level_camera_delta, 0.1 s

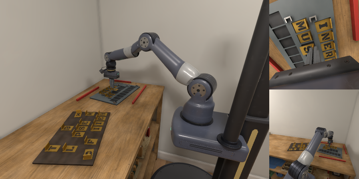R -168 414 1046, 0 100 0, -89 0 45, 2. Base. Camera 468, 0 39 92, 100 -1 0

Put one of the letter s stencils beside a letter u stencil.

R500513501500500500498 B500500500
